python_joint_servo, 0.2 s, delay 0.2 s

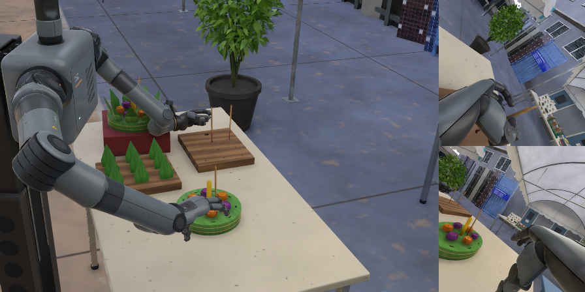R joints 50 85 -89 109 -125 -18 -156, 471 -165 172, 29 41 -87, 66 57 49, 96, tips 17 -13 122, 29 106 123, 6 107 125, -18 107 121. L joints -20 66 -23 96 123 52 55, 449 588 141, 100 -2 3, -3 -97 23, 8, tips 17 -29 108, 25 -64 109, 6 -44 75, -13 -40 67. Torso joints 767. Base. Camera 547 -1357 1038, -3 88 -47, 100 5 3
right.servo_j([0.870, 1.488, -1.551, 1.907, -2.180, -0.309, -2.721])
right.gripper.move(0.096)
right.move_thumb(0.017, -0.013, 0.122)
right.move_index(0.029, 0.106, 0.123)
right.move_middle(0.006, 0.107, 0.125)
right.move_ring(-0.018, 0.107, 0.121)
left.servo_j([-0.353, 1.160, -0.404, 1.670, 2.153, 0.910, 0.957])
left.gripper.move(0.008)
left.move_thumb(0.017, -0.029, 0.108)
left.move_index(0.025, -0.064, 0.109)
left.move_middle(0.006, -0.044, 0.075)
left.move_ring(-0.013, -0.040, 0.067)
torso.move(0.767)
base.move(0.000, 0.000, 0.000)

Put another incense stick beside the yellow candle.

right.servo_j([0.871, 1.487, -1.552, 1.906, -2.180, -0.309, -2.719])
right.move_index(0.029, 0.106, 0.124)
left.servo_j([-0.333, 1.153, -0.404, 1.658, 2.164, 0.898, 0.940])
left.move_ring(-0.013, -0.040, 0.066)
